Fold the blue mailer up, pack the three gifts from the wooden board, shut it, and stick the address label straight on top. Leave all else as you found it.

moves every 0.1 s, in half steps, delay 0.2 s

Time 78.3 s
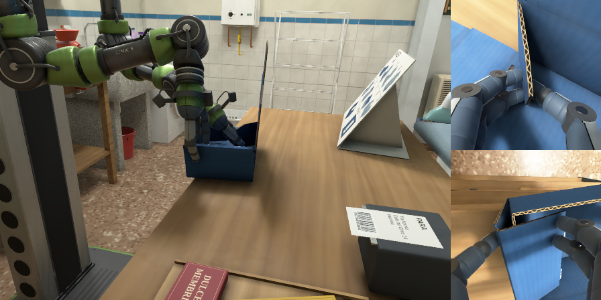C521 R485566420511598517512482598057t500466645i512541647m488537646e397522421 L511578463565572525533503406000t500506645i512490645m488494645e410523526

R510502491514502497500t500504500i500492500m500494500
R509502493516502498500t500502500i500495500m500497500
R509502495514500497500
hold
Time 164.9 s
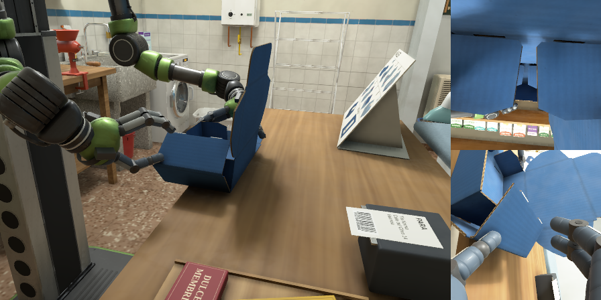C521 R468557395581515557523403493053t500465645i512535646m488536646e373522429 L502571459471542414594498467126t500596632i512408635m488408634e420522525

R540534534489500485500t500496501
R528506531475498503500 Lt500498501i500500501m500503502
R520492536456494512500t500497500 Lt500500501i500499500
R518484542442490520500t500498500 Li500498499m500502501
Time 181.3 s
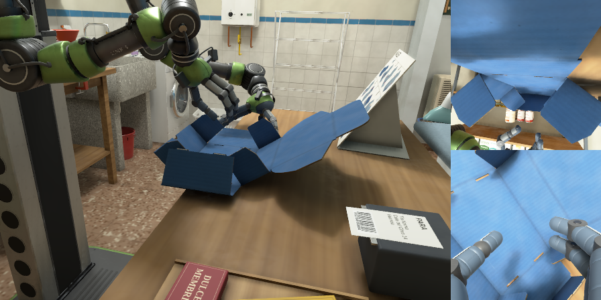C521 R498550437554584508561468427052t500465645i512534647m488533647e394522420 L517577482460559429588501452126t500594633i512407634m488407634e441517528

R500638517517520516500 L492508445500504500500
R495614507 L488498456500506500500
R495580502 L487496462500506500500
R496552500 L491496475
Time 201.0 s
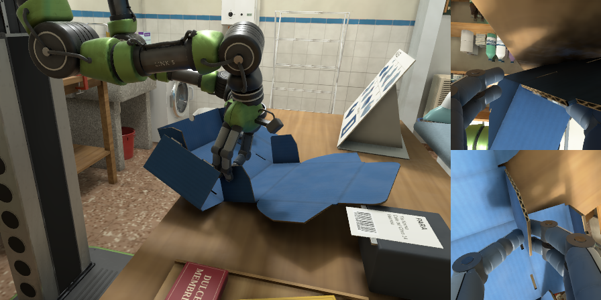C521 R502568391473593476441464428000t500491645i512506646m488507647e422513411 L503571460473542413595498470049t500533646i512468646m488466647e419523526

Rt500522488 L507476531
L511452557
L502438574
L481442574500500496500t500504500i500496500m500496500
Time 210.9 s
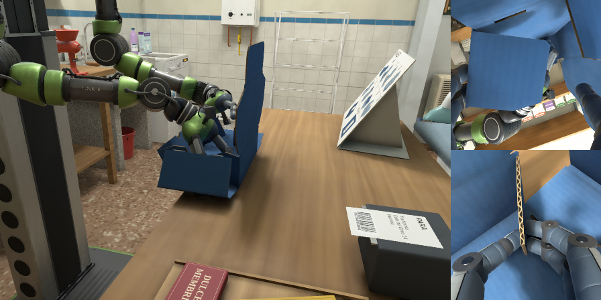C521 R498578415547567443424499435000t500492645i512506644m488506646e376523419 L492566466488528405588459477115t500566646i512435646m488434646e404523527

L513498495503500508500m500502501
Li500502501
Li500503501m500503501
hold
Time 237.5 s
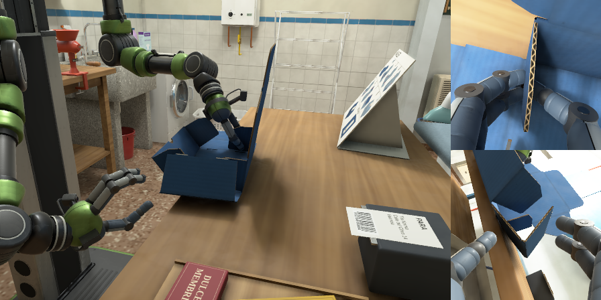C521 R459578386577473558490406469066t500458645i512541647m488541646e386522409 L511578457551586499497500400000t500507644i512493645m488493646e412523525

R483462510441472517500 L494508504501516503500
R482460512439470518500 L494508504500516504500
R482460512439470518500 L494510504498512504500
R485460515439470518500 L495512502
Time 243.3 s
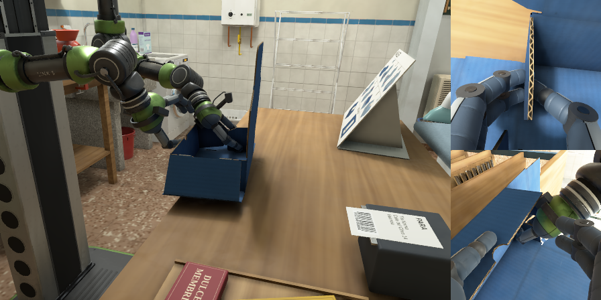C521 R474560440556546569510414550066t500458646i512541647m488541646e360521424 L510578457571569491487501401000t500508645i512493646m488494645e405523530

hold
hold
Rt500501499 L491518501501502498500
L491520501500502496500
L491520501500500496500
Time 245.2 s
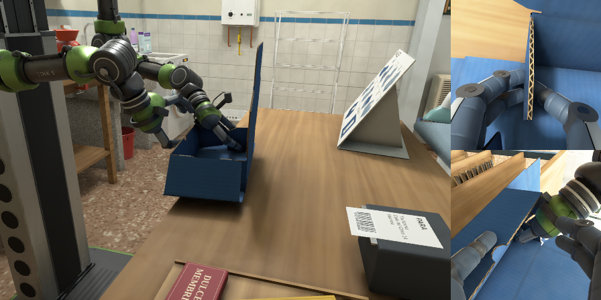C521 R474560440556546569510414550066t500458646i512541647m488541646e360521424 L510578457571570491487500401000t500507644i512493646m488494644e405523530

L495516502
L495516502
Rt500502499
hold
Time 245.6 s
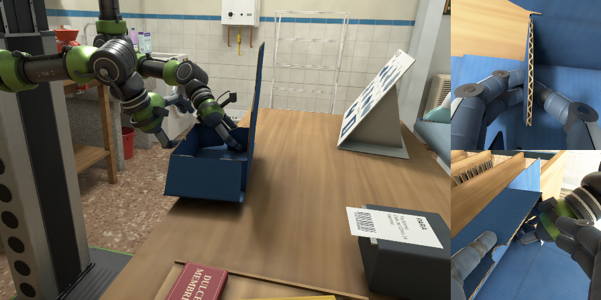C521 R474560440556546569510414550066t500458646i512541647m488541646e360521424 L510578457565576492487500401000t500507644i512493645m488494645e407523529

hold
L495516502503502510500
R499500502t500501500 L497516501502502516500
R490500503501496498500 L497516501502500520500
R481502503501494498500 L499516502502500520500t500478487i500518492m500519491
R471506503500494500500 L499516502502500520500
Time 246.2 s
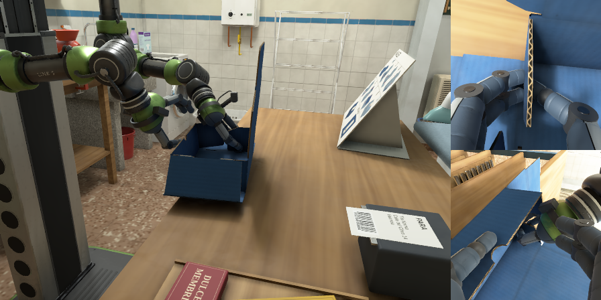C521 R474560440556546569510414550066t500458645i512541647m488541646e360521424 L510578457563577492486501401000t500507644i512493645m488494645e408523528

R465512505t500501501 L499516502502502520500
R461518506 L499518502502502516500
R462514502t500505500i500496500m500496500
R474470483493500501500t500512500i500488500m500488500
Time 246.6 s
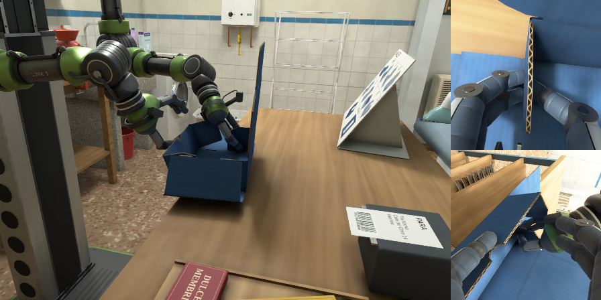C521 R470561440554546571508414550065t500458645i512541647m488541646e356520425 L510578457555583493487500401000t500507644i512493645m488493645e411523526

R492420460481500505500t500512500i500488500m500488500
R524410430451498515500t500512500i500488500m500488500
R555430408424496523500t500512500i500488500m500488500
R581458392406496529500t500511500i500488500m500488500
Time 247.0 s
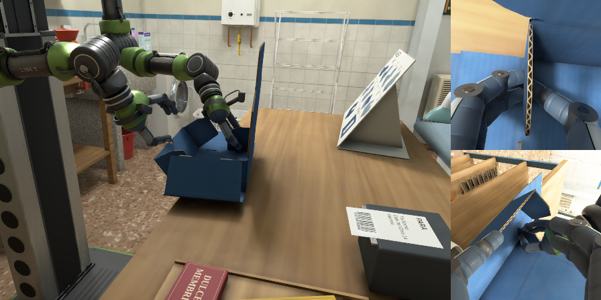C521 R465557438554549569508416553047t500468646i512532647m488532647e352519426 L510578457553585493486500401000t500507644i512492645m488493645e412523525

R593478389401494531500t500506500i500495500m500495500
R604500398400494533500t500504500i500495500m500495500
R612520410404492534500t500505498i500497499m500497499
R619540425418494531500t500501500i500497500m500497500
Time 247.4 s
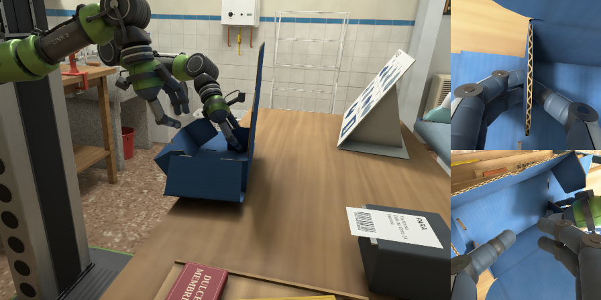C521 R476548420542583536516454587022t500480646i512520647m488520647e375523421 L510578457552585493486500401000t500507644i512492645m488493645e412523525

R615550441436494526500m500499500
R580540462461496516500
R540520482480498507500
R511506494
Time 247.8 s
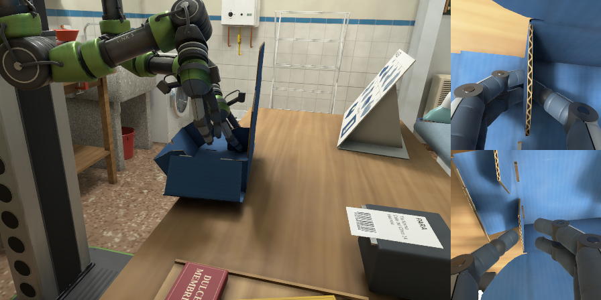C521 R495555404523597491516505599017t500483645i512517647m488517646e401521422 L510578457552585493486500401000t500507644i512492645m488493645e412523525

hold
hold
hold
hold
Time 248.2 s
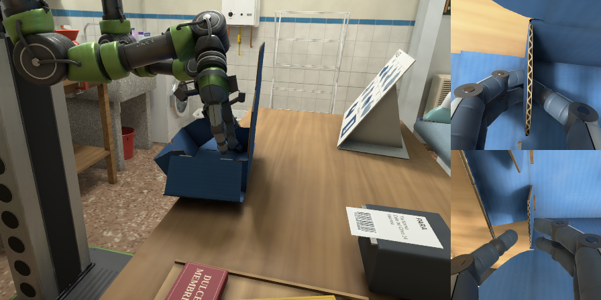C521 R500557401520596483515514598018t500482646i512517647m488517646e407519422 L510578457552585493486500401000t500507644i512492645m488493645e412523525

R502502501
R503502499
hold
hold
hold
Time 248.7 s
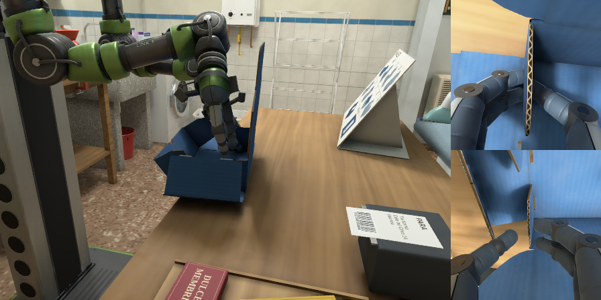C521 R500557401520596483515514598018t500482646i512517647m488517646e407519422 L510578457552585493486500401000t500507644i512492645m488493645e412523525

R501522498
R501544498
R501552498
R500542500
R500524500
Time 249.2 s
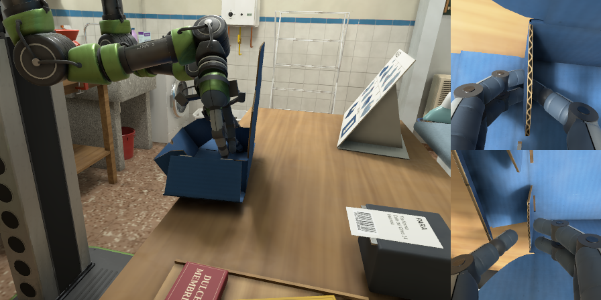C521 R500561401520596483515514598018t500482646i512517647m488517646e407519422 L510578457552585493486500401000t500507644i512492645m488493645e412523525

hold
R500502500500498500500
Rt500505500i500495500m500496500
hold
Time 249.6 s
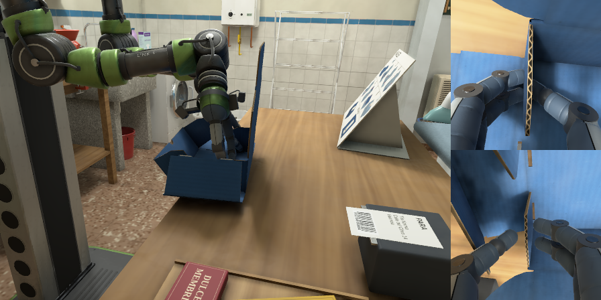C521 R501566401520596483515514598018t500482646i512517647m488517646e406520422 L510578457552585493486500401000t500507644i512492645m488493645e412523525

Rt500506500i500495500m500495500
Rt500506500i500494500m500495500
Rt500506500i500494500m500495500
Rt500506500i500494500m500495500
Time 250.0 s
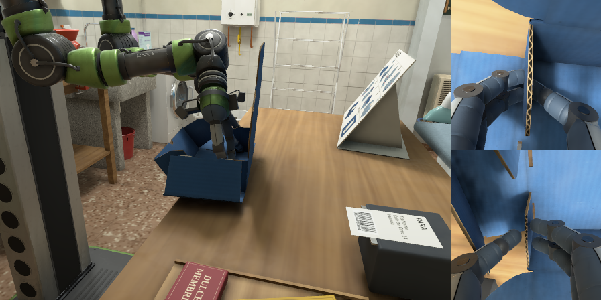C521 R501566401520596483515514598009t500487646i512513647m488513646e406520422 L510578457552585493486500401000t500507644i512492645m488493645e412523525

Rt500501500i500499500m500495500
Rm500495500
Rt500511495i500491496m500494497
Rt500521489i500484492m500488493
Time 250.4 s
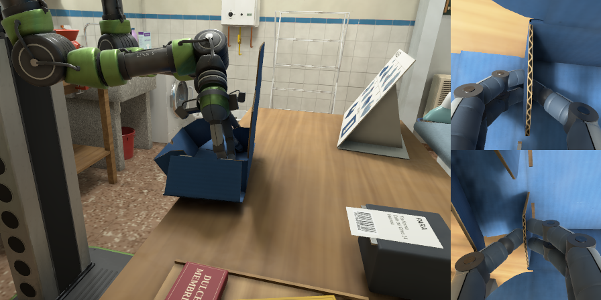C521 R501566401520596483515514598001t500491647i512509648m488508647e406520422 L510578457552585493486500401000t500507644i512492645m488493645e412523525

Rt500527484i500479489m500482490
Rt500525485
R498500499
R493500501500504500500 L497516503
R486502503500508500500 L497516503500504504500
R480502502500510500500 L497514503500508504500
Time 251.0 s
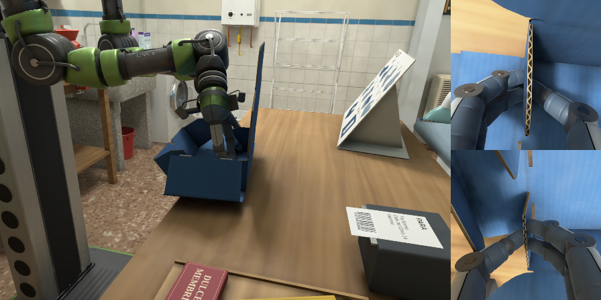C521 R501566401520596483515514598000t500493645i512508647m488507646e406520422 L510578457552585493486500401000t500507644i512492645m488493645e412523525

R477502504500512500500 L497514503501510503500
R477502504500510500500 L497512501501508503500
R479504504500510500500 L496512500501506503500
R483504504 L497512501500506504500
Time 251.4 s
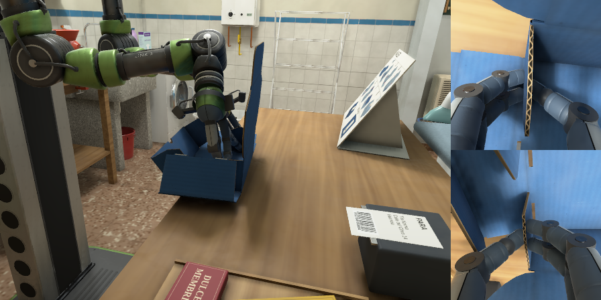C521 R498566402520596482520514597000t500493645i512507646m488507646e405520422 L510578457552585491483500401000t500507644i512493645m488493645e412523525

R488504502499504502500
R493504501499502502500
hold
hold
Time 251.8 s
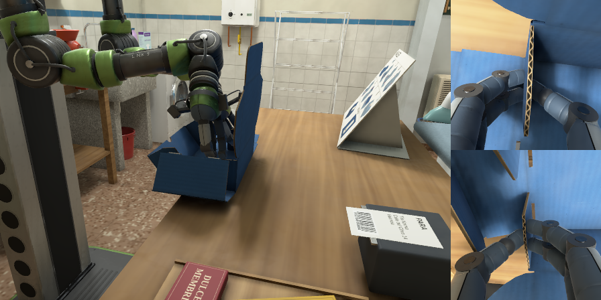C521 R495567402519596482524514596000t500493645i512507646m488507646e403520422 L510578457551585489480500402000t500507644i512493645m488493645e412523525

L497508501501500503500
R498506499 L497506503
R498508499 L497502503500500500500
R498510499 L498500504t500483491i500514494m500515493
Lt500494497i500505498m500505498
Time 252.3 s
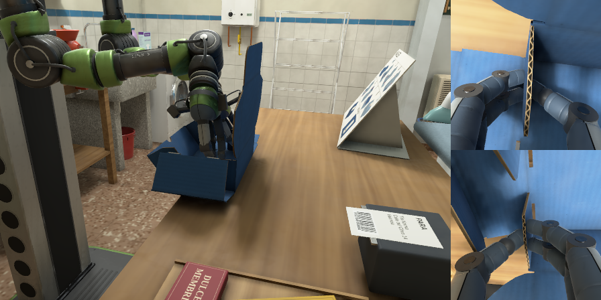C521 R495567402519596481525514596000t500493645i512507646m488507646e403520422 L510578457551585490480500402000t500507644i512493645m488493646e412523525

L499500502t500501500i500499500m500499500
Lt500501500i500498500m500498500
L500500500500500500500t500502500i500496500m500496500
Lt500503499i500496500m500495500
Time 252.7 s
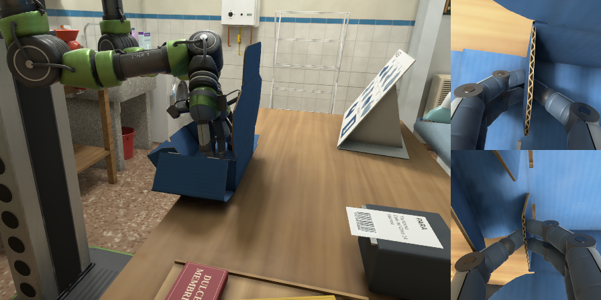C521 R495567402519596481525514596000t500493645i512507646m488507646e403520422 L510578457552585489480500402000t500509644i512492645m488493646e412523525

Lt500511500i500491501m500488501
Li500492501m500487501
Lt500507501i500493501m500487501
L498500499t500503501m500490501
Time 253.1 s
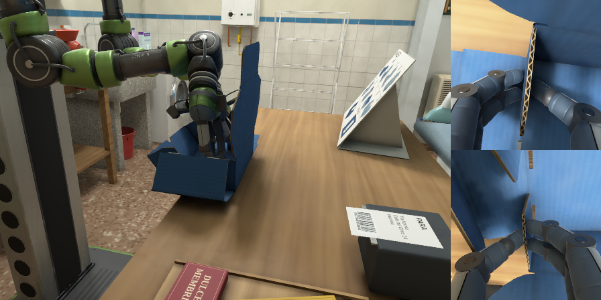C521 R495567402519596481525514596000t500493645i512507646m488507646e403520422 L510578457552585489480500402009t500513644i512487646m488488646e412523525

L498494499m500493501
L495462502
L491424505m500500501
L488400508m500504500
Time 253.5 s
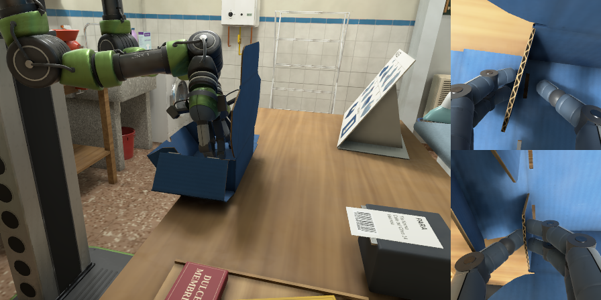C521 R495567402519596481525514596000t500493645i512507646m488507646e403520422 L510578457552585489480500402026t500521645i512481647m488476646e412523525

L485398509497500503500m500505500
L478408512478500521500
L466420514457500543500m500503500
L450440521442500556500
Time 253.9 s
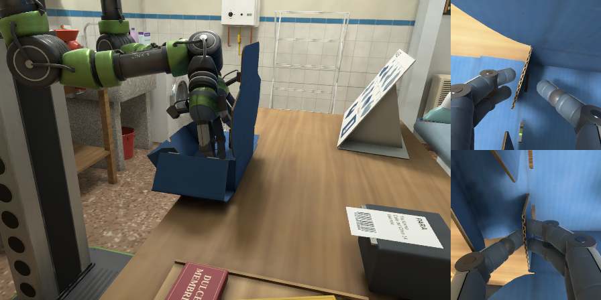C521 R495567402519596481525514596000t500493645i512507646m488507646e403520422 L508563459551585489480499402025t500521645i512480647m488477647e410523527

L436460524436500562500
L426484528437500565500
L425498525440500562500
L447504519458500544500
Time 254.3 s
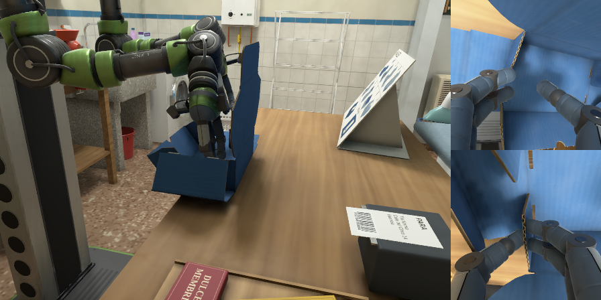C521 R495567402519596481525514596000t500493645i512507646m488507646e403520422 L500552461525589463485465407024t500521645i512480647m488480647e408523527

hold
L491500501
hold
hold
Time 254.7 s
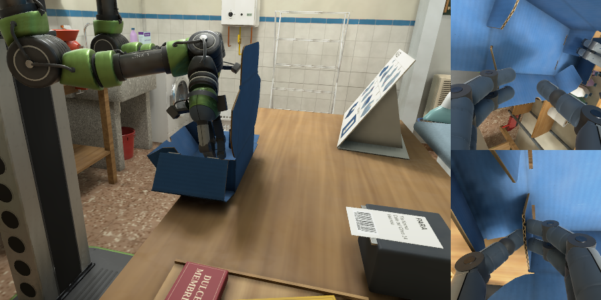C521 R495567402519596481525514596000t500493645i512507646m488507646e403520422 L490551465501579439499439421024t500521645i512480647m488480647e405523528

hold
L500500500
L501500498
hold
hold
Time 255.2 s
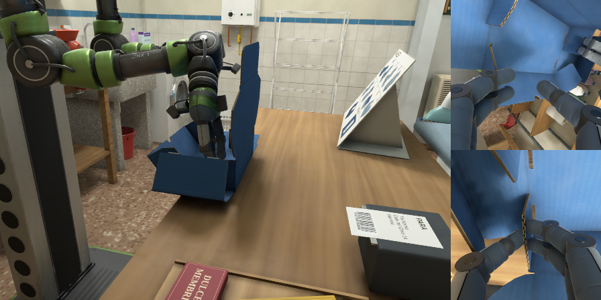C521 R495567402519596481525514596000t500493645i512507646m488507646e403520422 L489552465500579439499439421024t500521645i512480647m488480647e404523528

hold
L500514496499500502500
L501526492
L504526491
L508518490
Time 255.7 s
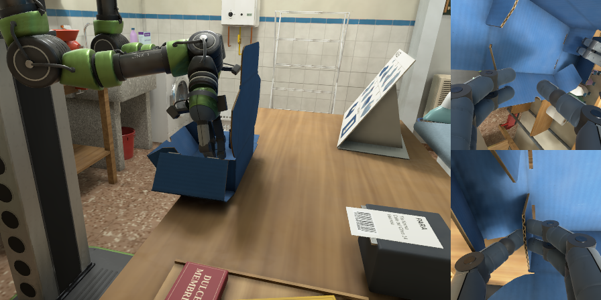C521 R495567402519596481525514596000t500493645i512507646m488507646e403520422 L490553464500579439500439421024t500521645i512480647m488480647e405523528

L517512490
L525512486m500499500
Ri500481491m500482490 L528514483
L529514482
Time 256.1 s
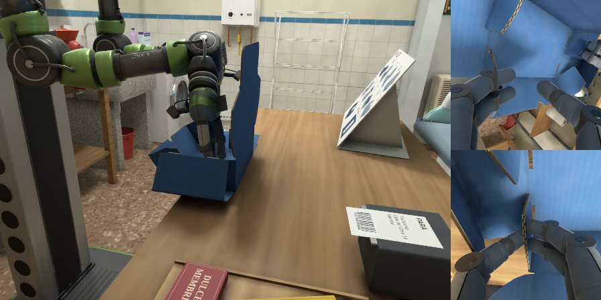C521 R495567402519596481525514596000t500493645i512507646m488507646e403520422 L492556462500579438500438421023t500521645i512480647m488482646e407523528

L528514483m500495501
L525514486
L515512489498500499500m500494501
L507506494
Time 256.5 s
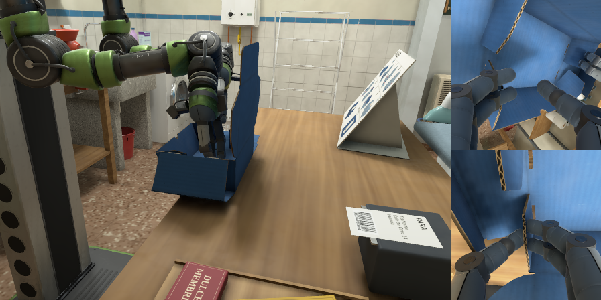C521 R495567402518596481525514596000t500493645i512507646m488507645e403520422 L497558460499579439500439421023t500521645i512480647m488483646e412523526

Lm500494502
Lm500493502
hold
L498502499m500493502
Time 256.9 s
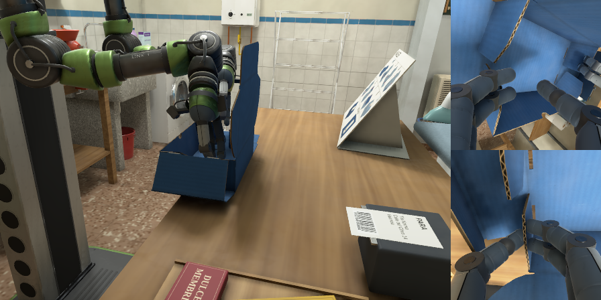C521 R495567402518596481525514596000t500493645i512507646m488507645e403520422 L499559459500579438500438421023t500521645i512480647m488482646e415523526

L503508497
L511512494
L516518493m500493502
R502504501 L514518493m500492503
L508514497
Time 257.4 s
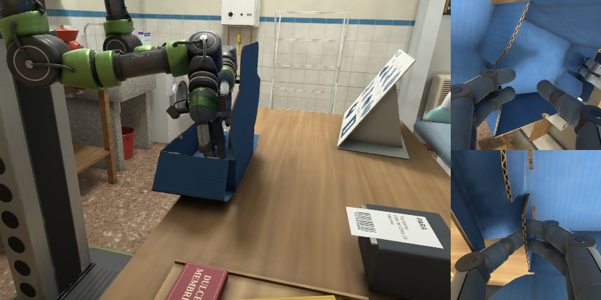C521 R495567402518596481525514596000t500493645i512507646m488507645e403520422 L500560458500579438500438421023t500521645i512480647m488481646e416523526

hold
R501504498
Lm500492502
hold
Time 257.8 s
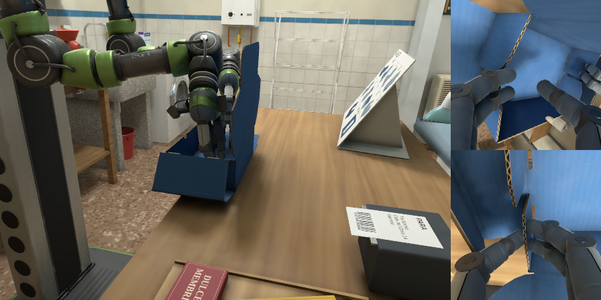C521 R495567402518596481525514596000t500493645i512508646m488507645e403520422 L502562458500579438500438421023t500521645i512481646m488481647e418523525

Li500498500
L495506496
R500504500 L493506491
R500502500 L493506486m500491501
L492506484i500497501
L492506484
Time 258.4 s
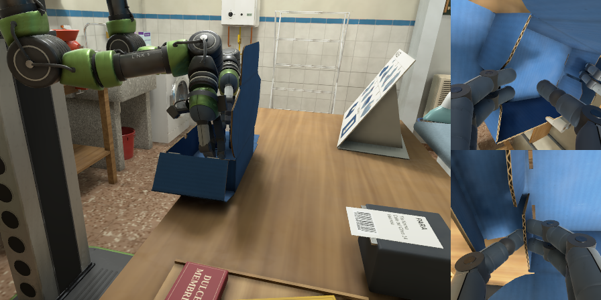C521 R495567402518596481525514596000t500493645i512508646m488507645e403520422 L502562457500579438499438421023t500521645i512481646m488481647e418523525

L491506485i500497502
L491506485i500496502m500491502
L491508485
R500500500 L492508488
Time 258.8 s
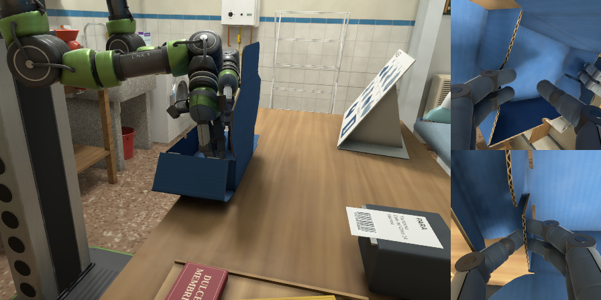C521 R495567402518597481525514596000t500493645i512508646m488507645e403520422 L501562455500579438500438421023t500521645i512481646m488480646e418523525

R500500500
Rt500523486i500480490m500482491 L494506498i500495501
hold
hold
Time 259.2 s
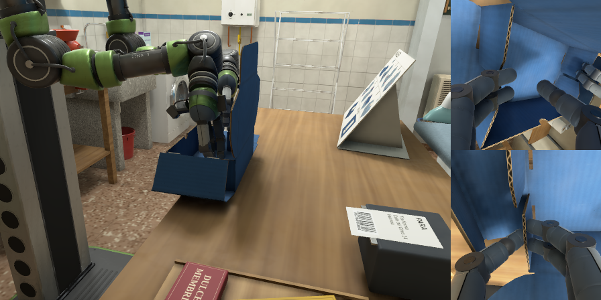C521 R495567402518597481525514596000t500493645i512508647m488507645e403521422 L501562453500579438499438421023t500521645i512482646m488480646e418523524

Rt500517491i500485493m500487494 Lm500492502
Rt500505498i500496499m500496499 Li500494502
Rt500499500i500501500m500501500
Rt500498500i500502500m500502500
Rt500497500i500503500m500503500 Lm500492502
Rt500496500i500505500m500504500 Li500494501
Rt500493500i500507500m500508501 Lm500493502
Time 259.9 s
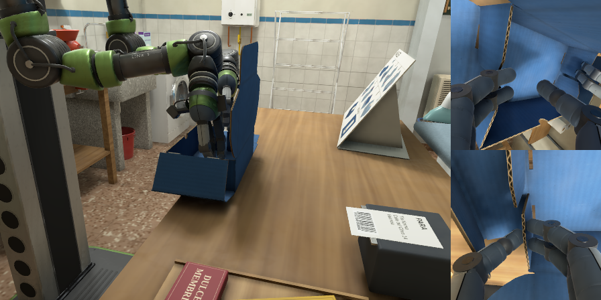C521 R495567402518597481525514596002t500490645i512509647m488509646e403520422 L501562452500579438499438421024t500521645i512481647m488479647e418523525

Ri500505500m500505501
hold
Lm500493502
R497490501 Li500494502
